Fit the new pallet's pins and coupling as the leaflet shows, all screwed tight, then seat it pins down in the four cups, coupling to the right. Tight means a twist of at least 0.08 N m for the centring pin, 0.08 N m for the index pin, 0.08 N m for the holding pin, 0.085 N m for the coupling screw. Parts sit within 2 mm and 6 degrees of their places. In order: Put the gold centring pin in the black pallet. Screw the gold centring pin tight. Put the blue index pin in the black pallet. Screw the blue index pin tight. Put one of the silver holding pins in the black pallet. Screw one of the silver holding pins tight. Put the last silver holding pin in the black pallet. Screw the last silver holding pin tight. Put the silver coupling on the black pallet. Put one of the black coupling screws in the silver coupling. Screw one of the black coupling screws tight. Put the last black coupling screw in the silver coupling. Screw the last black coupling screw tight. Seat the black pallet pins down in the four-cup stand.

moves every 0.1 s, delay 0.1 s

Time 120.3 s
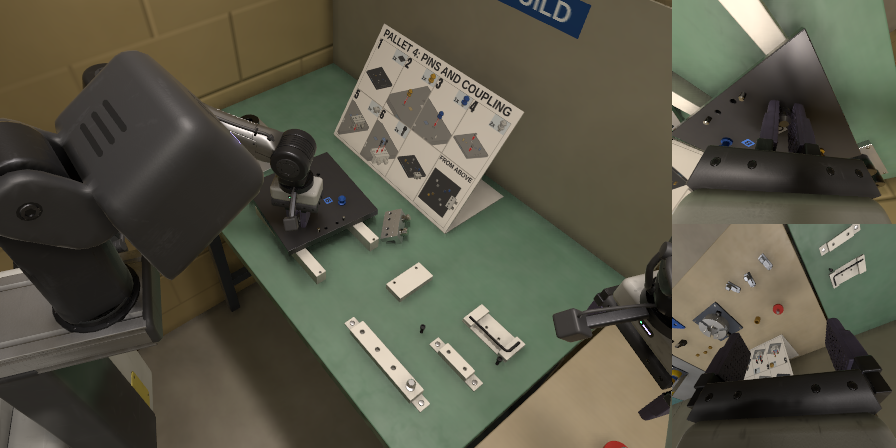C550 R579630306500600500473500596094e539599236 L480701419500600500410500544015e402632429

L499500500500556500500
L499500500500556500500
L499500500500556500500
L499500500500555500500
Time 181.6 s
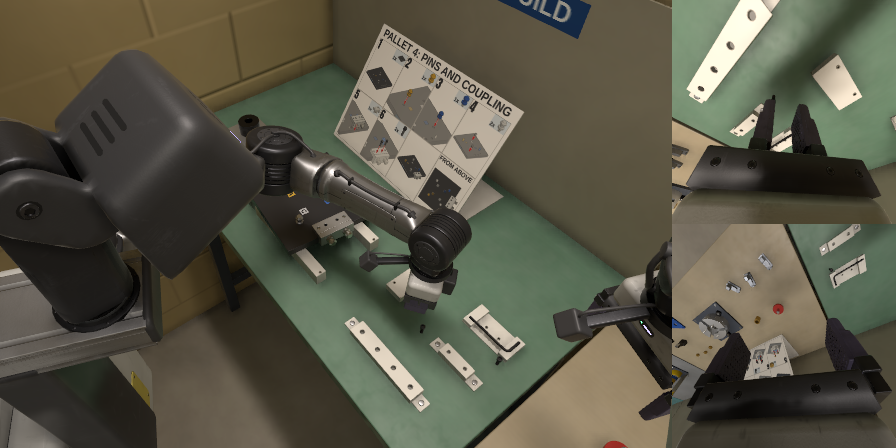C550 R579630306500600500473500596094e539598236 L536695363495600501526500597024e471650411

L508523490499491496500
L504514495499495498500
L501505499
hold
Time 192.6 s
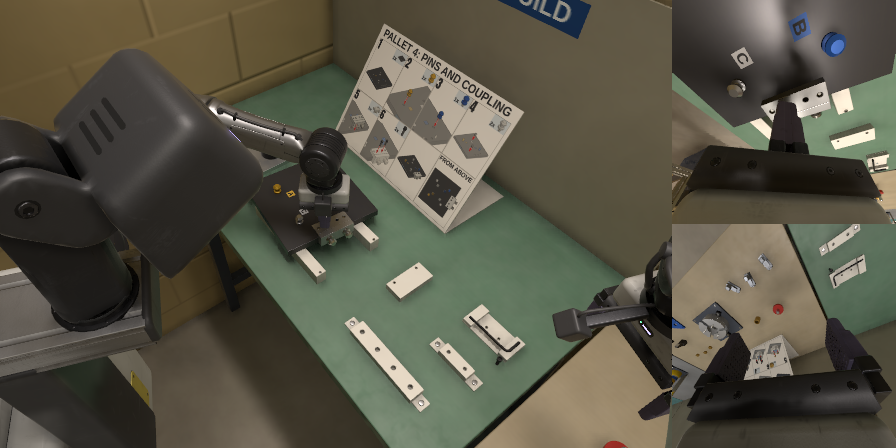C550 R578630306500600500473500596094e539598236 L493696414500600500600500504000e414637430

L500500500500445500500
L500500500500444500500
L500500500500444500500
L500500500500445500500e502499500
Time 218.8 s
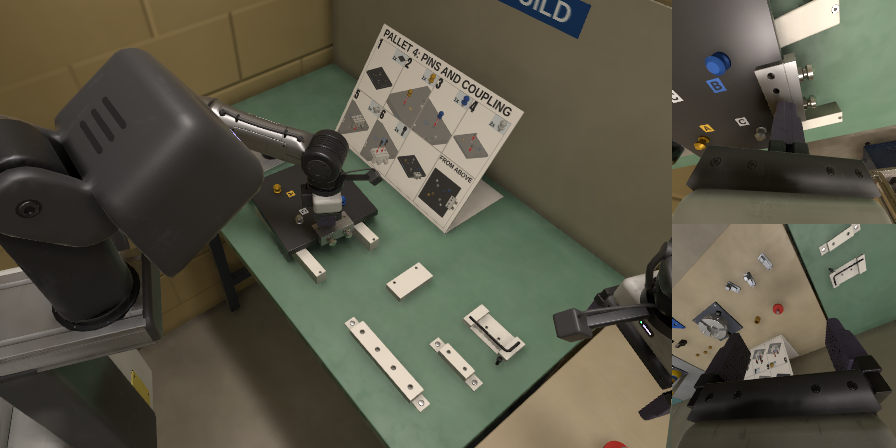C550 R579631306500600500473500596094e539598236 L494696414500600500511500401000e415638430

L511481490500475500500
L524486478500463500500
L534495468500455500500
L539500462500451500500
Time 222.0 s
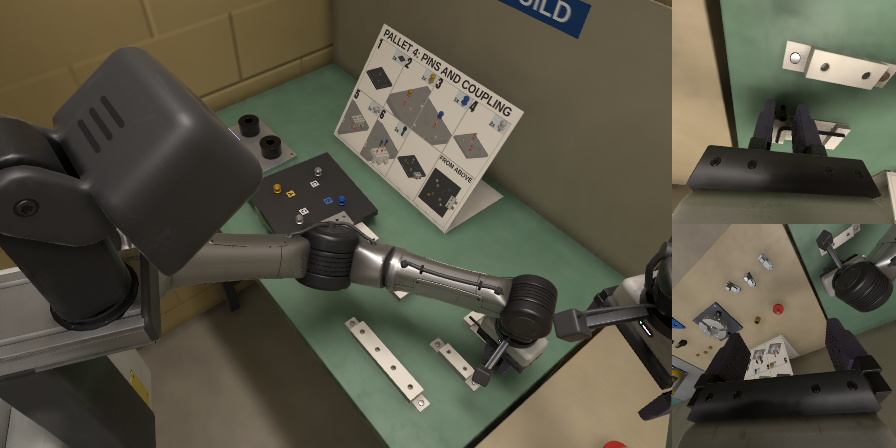C550 R578630306500600500473500596094e539598236 L572710344500600499439501579024e495668371

L500500501500500500476
hold
L500500500
hold
hold
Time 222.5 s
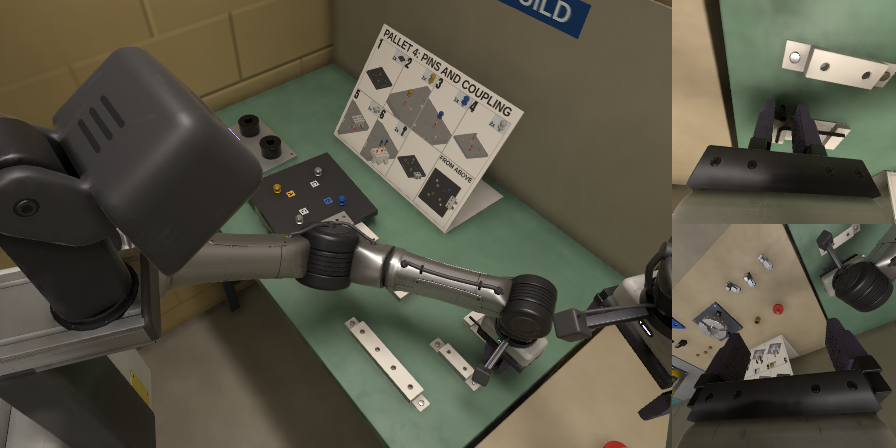C550 R578630306500600500473500596094e539598236 L572710344500600499439501579021e495668371

hold
hold
hold
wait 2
L500486500500497500500
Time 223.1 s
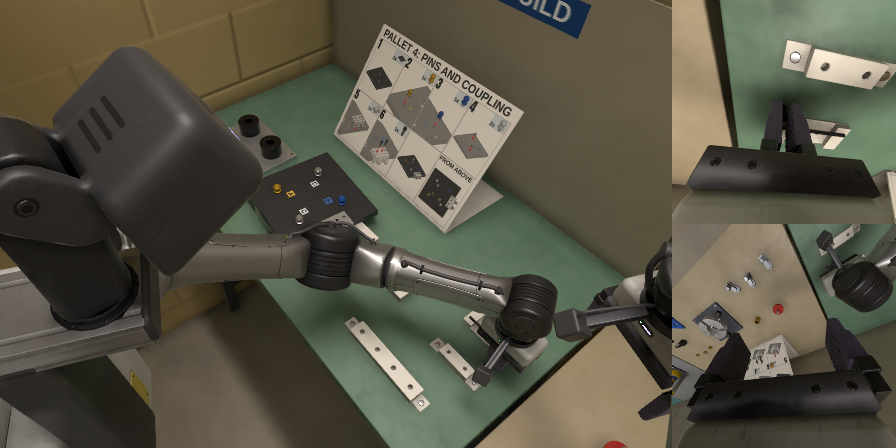C550 R578630306500600500473500596094e539598236 L572710344500600499439501579009e495668371

L500471500500493500500
L500458501500486500500
L497454504500480500500
L485463516500476500500e495489523
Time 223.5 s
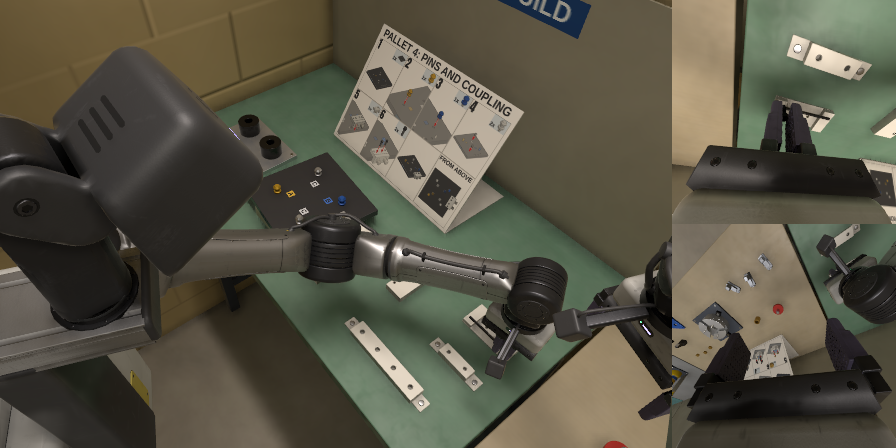C550 R579630306500600500473500596094e539598236 L571694345501600500425501566009e496663374

L473478528500474501500e483490541
L466492537500475501500e475490550
L464498539500477501500e469487552
L463501538500478501500e466489548
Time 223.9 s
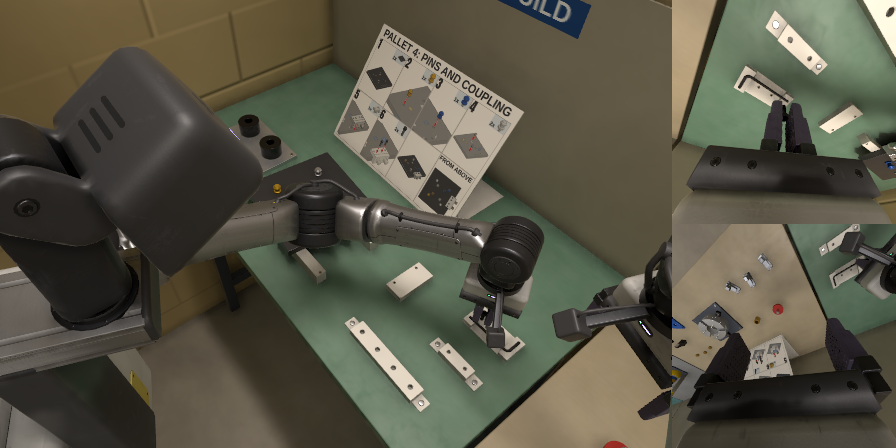C550 R578630306500600500473500596094e539598236 L558687358501600500406501534009e486659393

L463501538500478501500e463491544
L462502539499478501500e461492540
L462501540499478500500e459495535
L463501539500477500500e457498531
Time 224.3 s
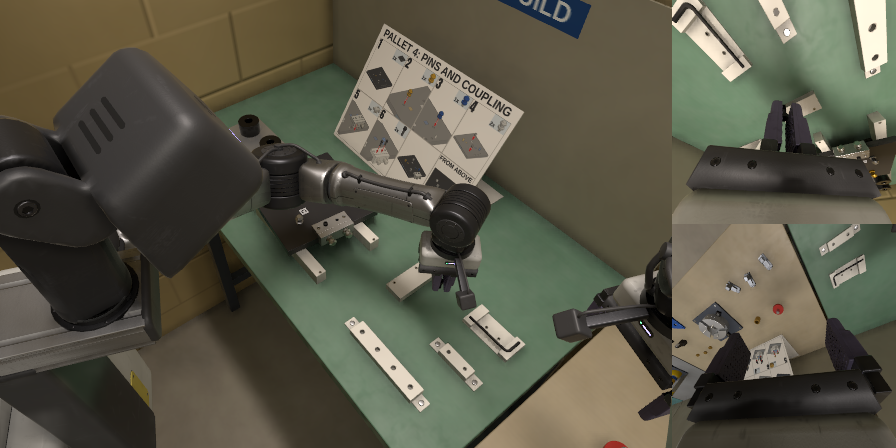C550 R578630306500600500473500596094e539598236 L544687373500600500400500506009e474656407

L463501538500478501500
L464501538500478501500
L464500539500478500500
L464500539500478500500
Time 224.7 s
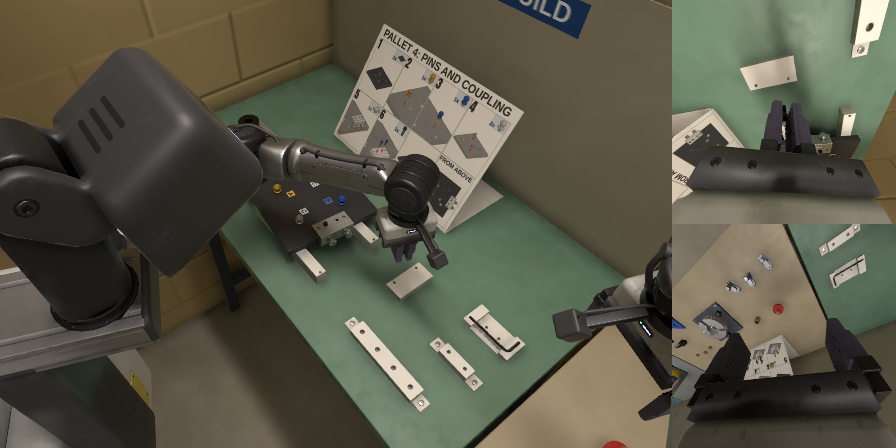C550 R578630306500600500473500596094e539598236 L528688389500600500404500472009e455655418

L463500538500478500500
L463501538500477501500
L464501538500477501500
L469503533500479500500
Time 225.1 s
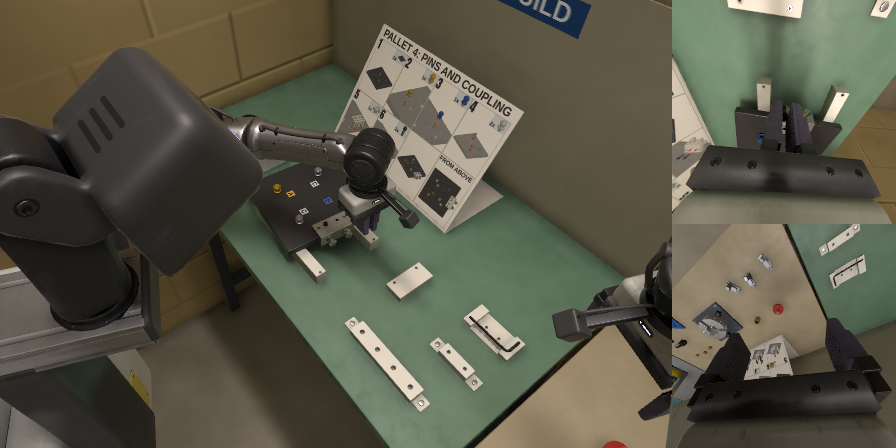C550 R578630306500600500473500596094e539598236 L511688406500600500419500442009e435650426

L474505528500482500500
L480508521500487500500
L485509516500491500500
L492506509
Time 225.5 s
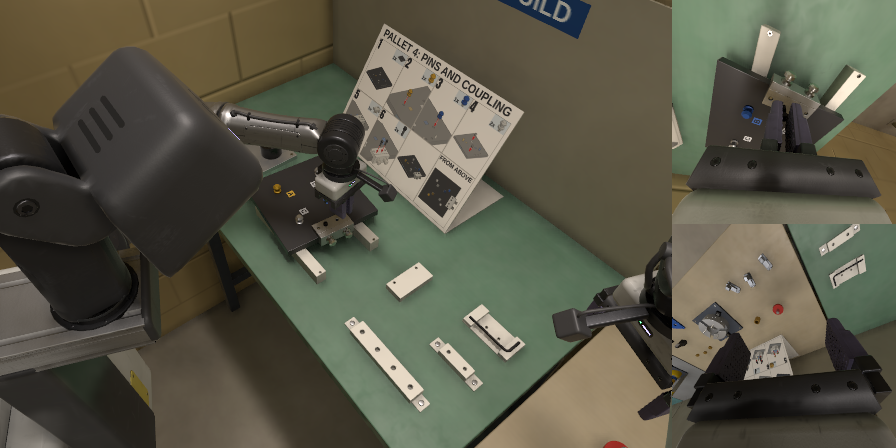C550 R578630306500600500473500596094e539598236 L501690416500600500435500424009e421644429

hold
hold
hold
hold
L500503500
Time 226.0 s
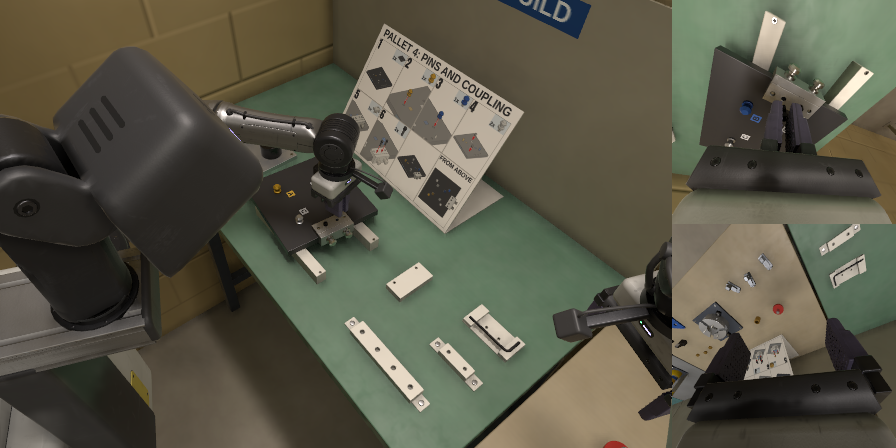C550 R579630306500600500473500596094e539598236 L499691418500600500437500423009e418643429

L500505500500499500500
L500506499
L500506500
L501506500
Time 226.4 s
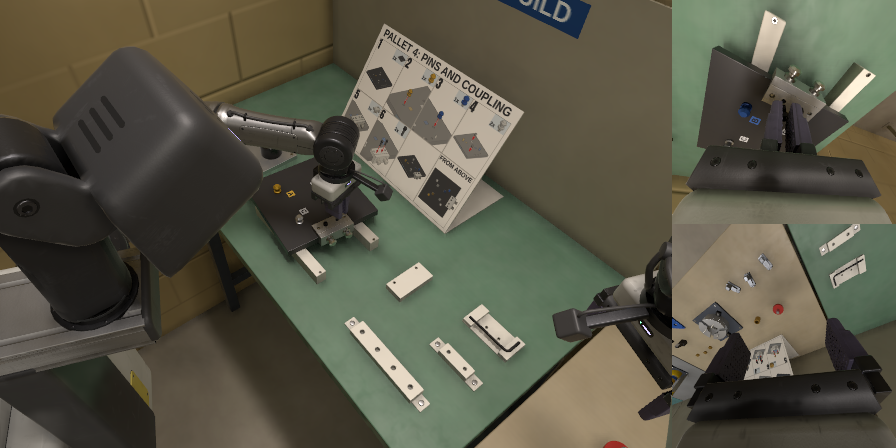C550 R578630306500600500473500596094e539598236 L499693418500600500437500422009e418643429

L501506500
L500506500
L499506500
L500506500
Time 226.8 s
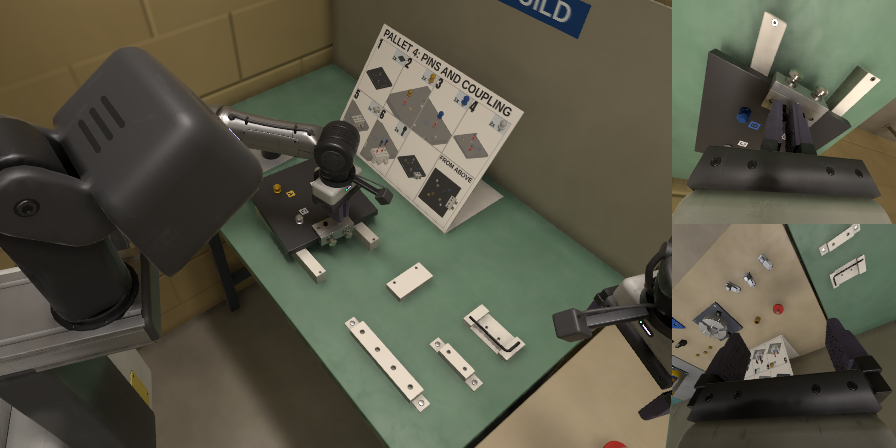C550 R578630306500600500473500596094e539598236 L500696418500600500437500422009e419644429

L500505500
L500505499
L500505500
L500504500
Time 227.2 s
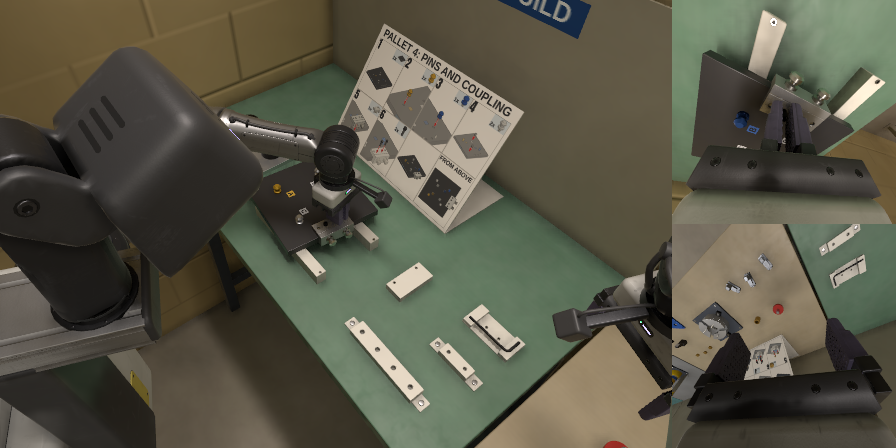C550 R578630306500600500473500596094e539598236 L499698418500600500437500422009e419645429

hold
hold
L500500500
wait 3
L500500500500500500510
L500500500500500500506
hold
hold
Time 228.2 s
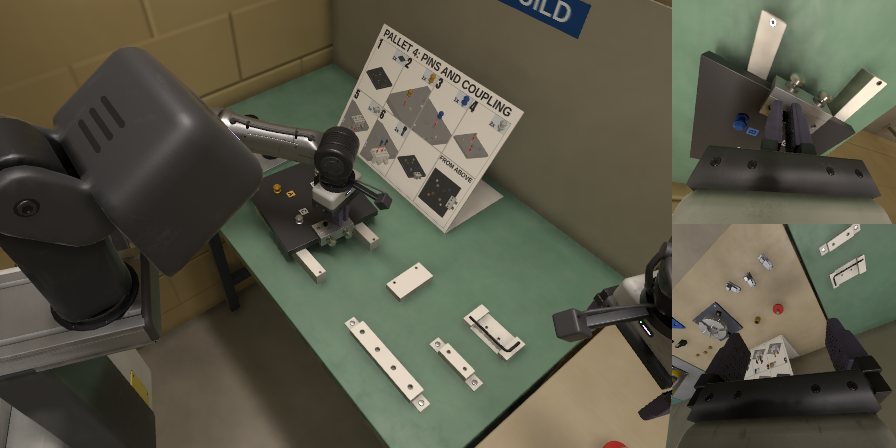C550 R578630306500600500473500596094e539598236 L499699418500600500437500422009e419645429

hold
hold
L500498500
L500493500
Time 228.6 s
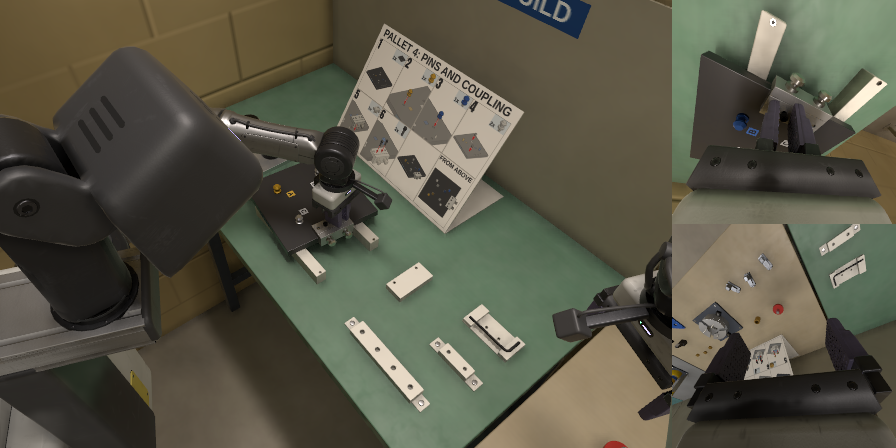C550 R578630306500600500473500596094e539598236 L499699418500600500437500422015e419645429

L500490500
L500493500
L500498500500499500500
L500500500500494500500
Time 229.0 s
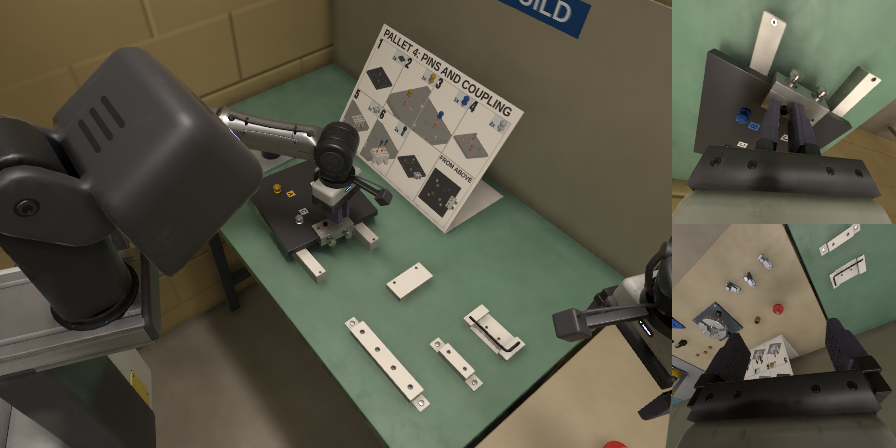C550 R578630306500600500473500596094e539598236 L499696418500600500437500422015e419644429

L500501500500491500485
hold
hold
hold
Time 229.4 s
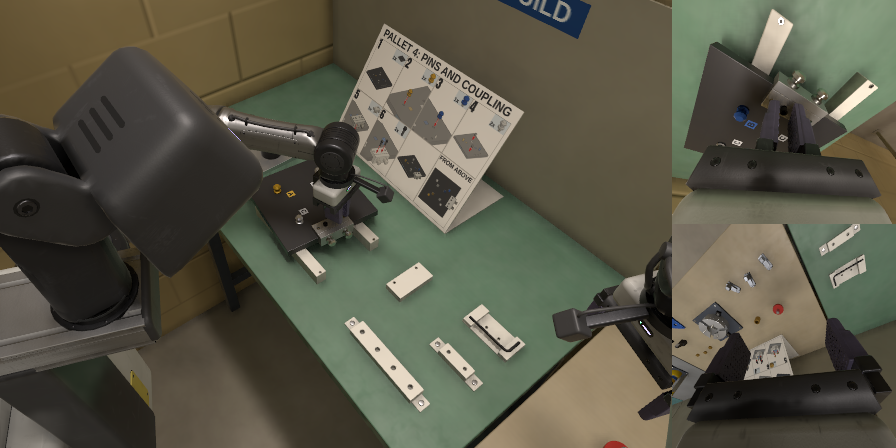C550 R578630306500600500473500596094e539598236 L499696418500600500444500417015e419645429

hold
hold
hold
hold
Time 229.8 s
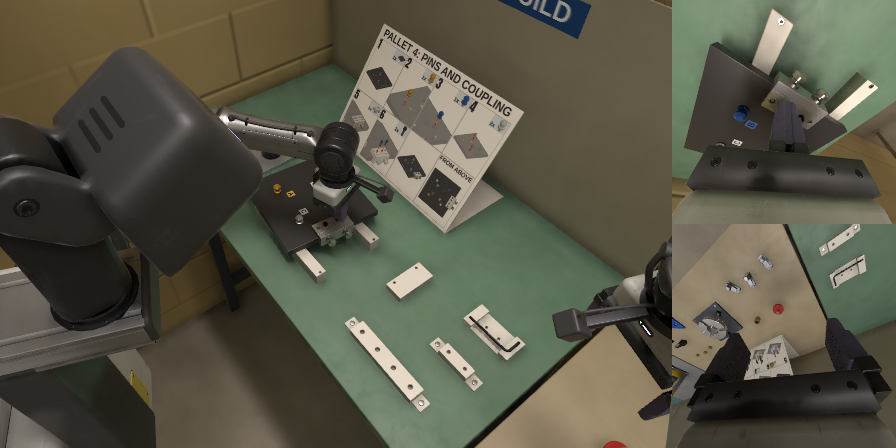C550 R578630306500600500473500596094e539598236 L499696418500600500444500417000e419645429

L500501500
L500503500
L500506500
L500505500
L500505500500507500500
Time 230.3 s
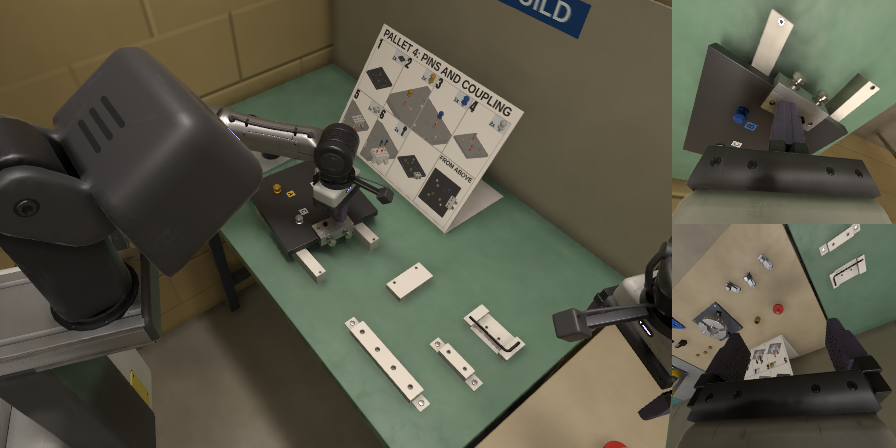C550 R578630306500600500473500596094e539598236 L500697418500600500444500417000e419645429

L500506500500529500500
L500506500500549500500
L500506500500557500500
L500506500500559500500
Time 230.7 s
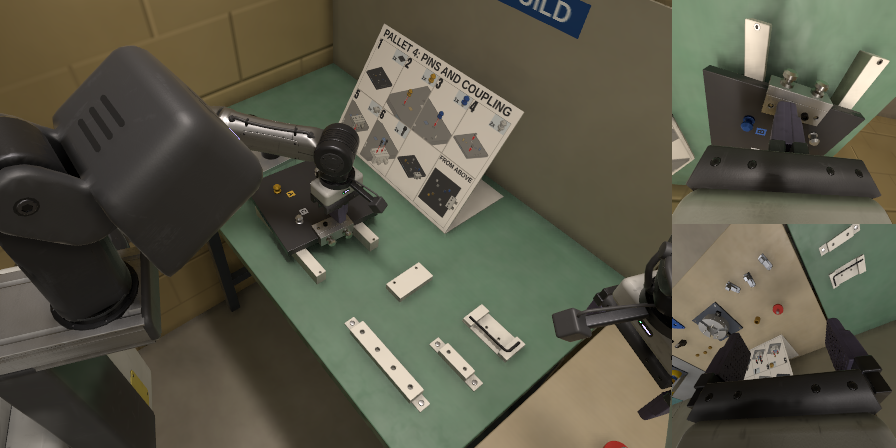C550 R578631306500600500473500596094e539598236 L499697418500600500417500445000e419645429

L500506500500559500500
L500506500500559500500
L500506500500559500500
L500506500500559500500
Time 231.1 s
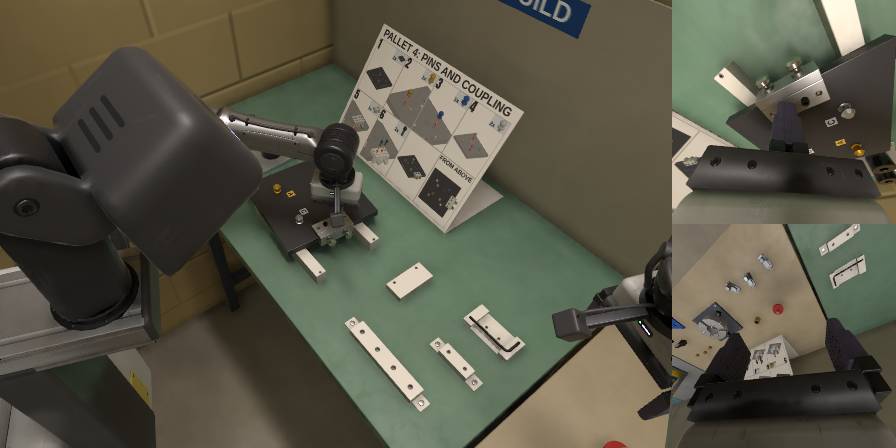C550 R578631306500600500473500596094e539598236 L499697418500600499404500528000e419644429

L501506500500559500500e500496501
L501506500500559500500
L501506500500559499500
L501506500500559499500
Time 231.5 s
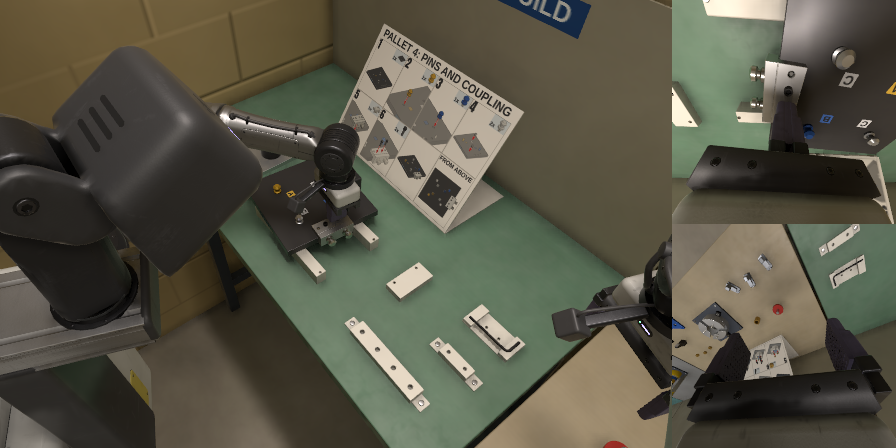C550 R578631306500600500473500596094e539598236 L499697418500600500460500592000e419643429

L501506500500559500500
L501506500500559500500
L501506500500559500500
L501506500500560500500
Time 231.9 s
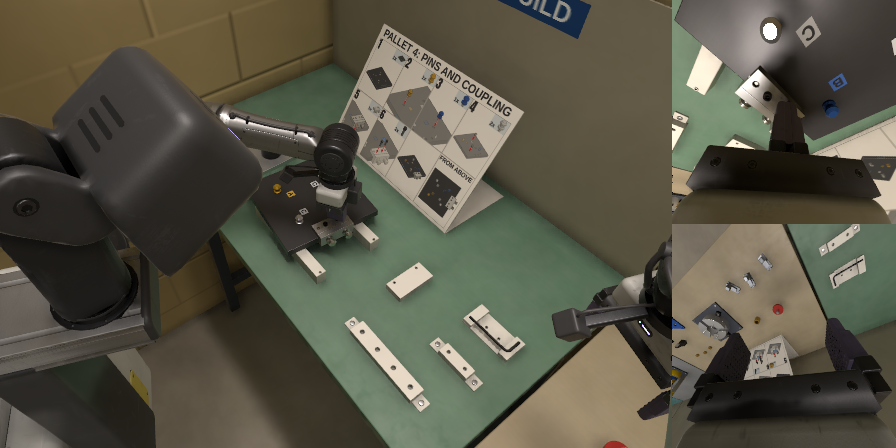C550 R578631306500600500473500596094e539598236 L499697418500600499554501584000e419643429

L501506499500560499500
L501506499500559499500
L501506499500559500500
L501506499500559500500
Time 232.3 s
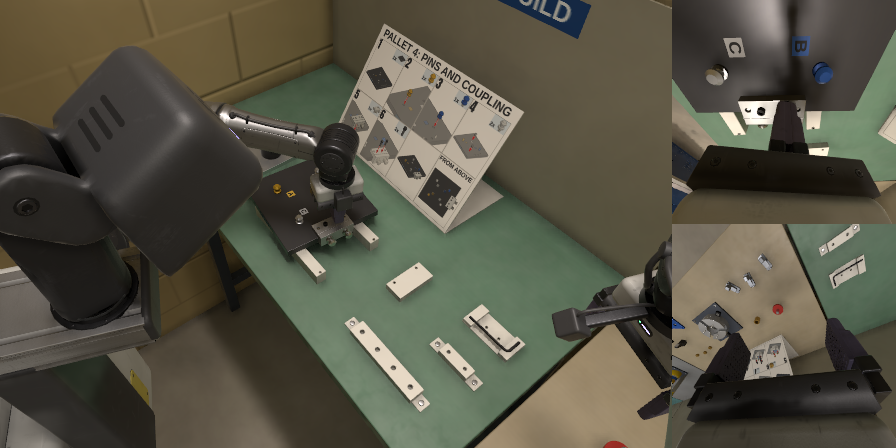C550 R578631307500600500473500596094e539598236 L499697418500600500598500522000e419642429

L501506499500559499500
L500506499500559499500
L500506499500559500500e500496501
L500506499500559500500
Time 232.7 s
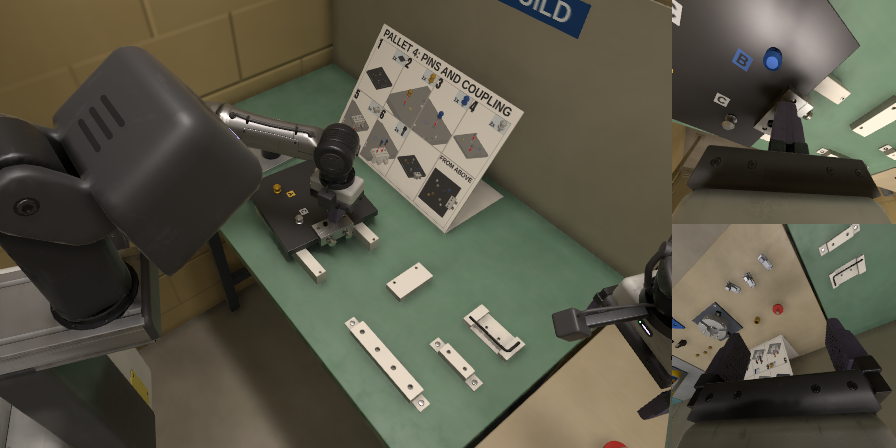C550 R578630306500600500473500596094e539598236 L499697418500600500579500439000e419642429

L500506499500559500500
L500506499500552500500
L500506499500530500500
L500506499500510500500
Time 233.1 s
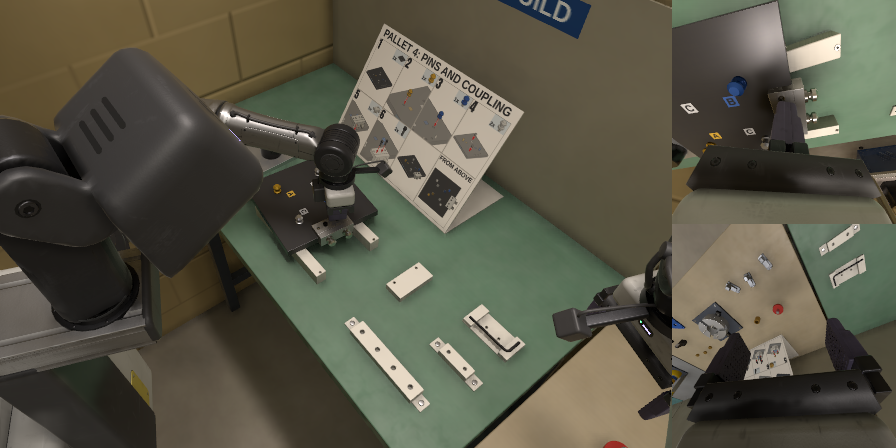C550 R578630306500600500473500596094e539598236 L500697418500600500503500400000e419641430

hold
hold
L500501499
L500497499
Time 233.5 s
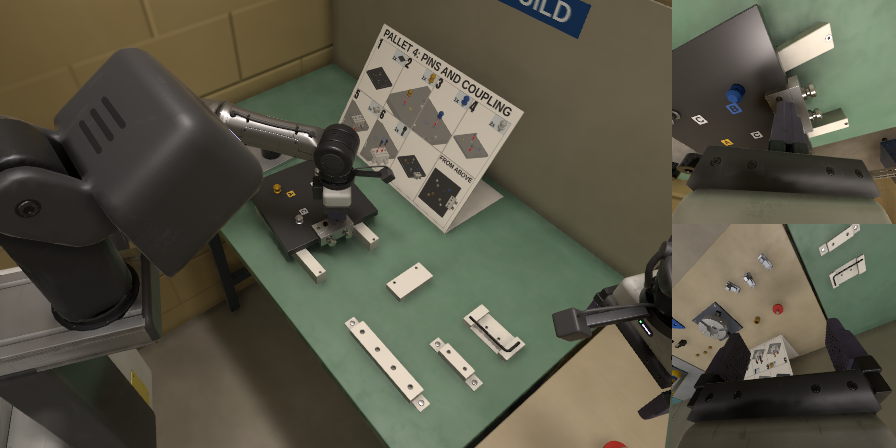C550 R579630306500600500473500596094e539598236 L500697418500600500499500400000e419641430

L500496500
L500497501500496500500
L500499500500477500500
L500500499500457500500
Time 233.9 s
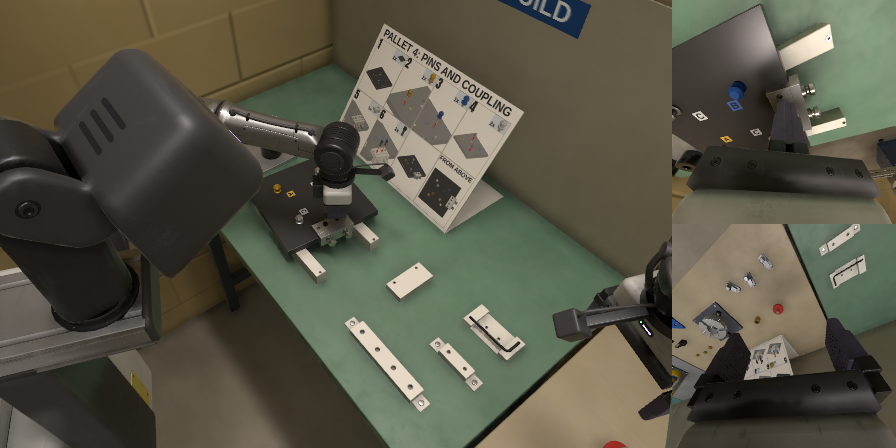C550 R578630306500600500473500596094e539598236 L500696418500600500514500401000e419641430

L500501500500447500500
L500500500500444500500
L500500500500444500500
L500501500500445500500
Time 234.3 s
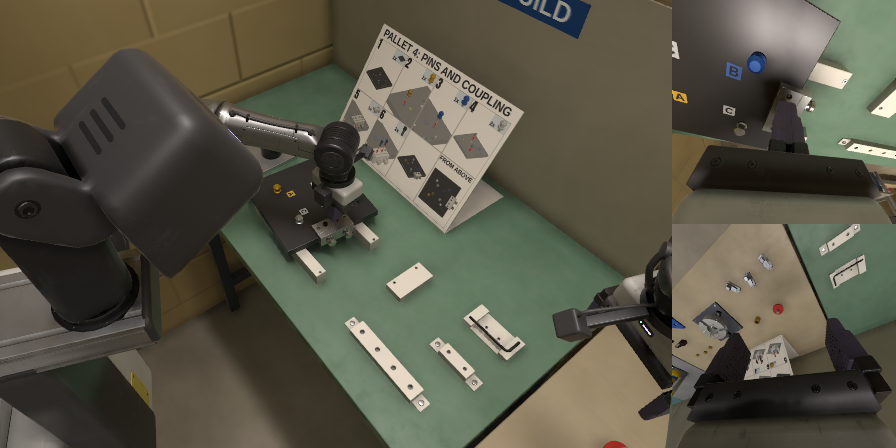C550 R578630306500600500473500596094e539598236 L499696418500600500575500434000e419641430

L500500500500444500500
L500500500500444500500
L500500500500445500500
L500500500500445500500e501498500
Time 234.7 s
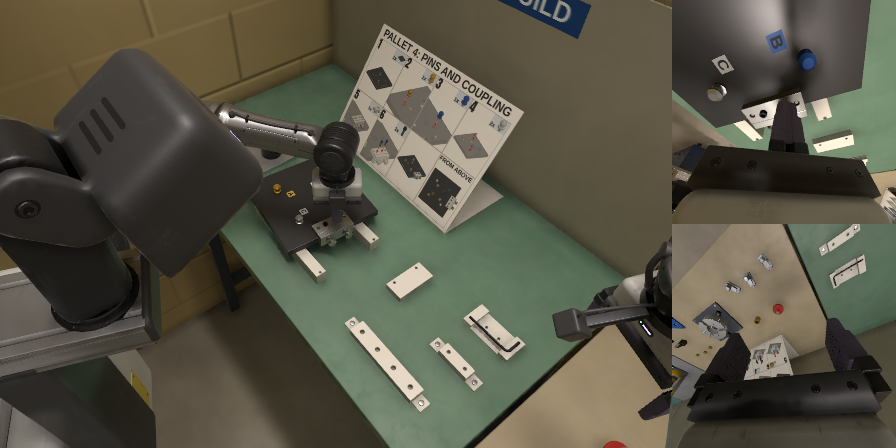C550 R578630306500600500473500596094e539598236 L499696418500600500599500511000e419642430

L500500500500445501500
L500500501500444501500
L500501500500444500500
L500500500500445500500
